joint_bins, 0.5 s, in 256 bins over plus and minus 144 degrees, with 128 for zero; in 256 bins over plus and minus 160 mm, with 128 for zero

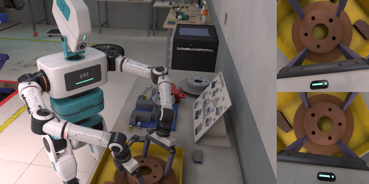R joints 86 15 -100 58 -75 67 -49, 587 -40 34, 1 29 -96, 100 -3 1, 128. L joints 88 22 -102 64 -75 66 -48, 584 89 34, 3 -28 -96, -100 -8 0, 128. Torso joints 356. Base. Camera 1226 -561 909, -67 57 -47, 65 76 0

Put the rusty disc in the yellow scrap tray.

128 129 128 129 128 128 127 255 128 129 128 128 128 128 127 251 127 128 128 128
